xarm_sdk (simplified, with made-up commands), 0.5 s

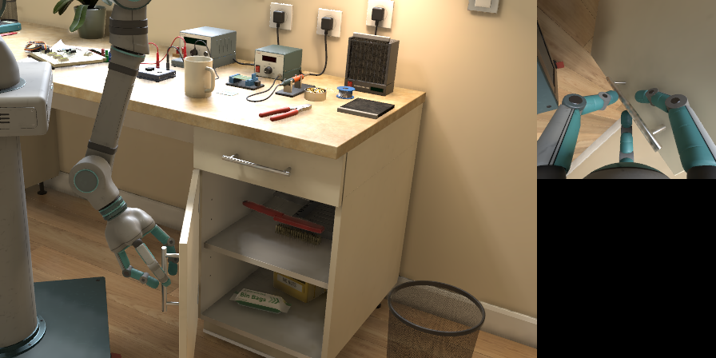R 375 -86 469, 53 -23 -82, 75 -33 58, 35, tips 0 -27 178, 24 14 179, -23 14 179. Camera 233 -1440 1267, 25 89 -37, 97 -25 5
arm.set_servo_cartesian([375.1, -85.7, 468.9, 144.7, -0.2, 66.2])
arm.set_gripper_position(161)
arm.move_thumb(0.0, -27.2, 178.4)
arm.move_index(24.0, 13.9, 178.7)
arm.move_middle(-23.1, 13.5, 178.7)

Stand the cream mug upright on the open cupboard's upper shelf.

arm.set_servo_cartesian([342.3, -40.9, 521.5, 149.9, -0.3, 67.9])
arm.set_gripper_position(549)
arm.move_thumb(0.0, -69.5, 178.7)
arm.move_index(60.8, 35.0, 178.7)
arm.move_middle(-60.0, 34.7, 178.9)
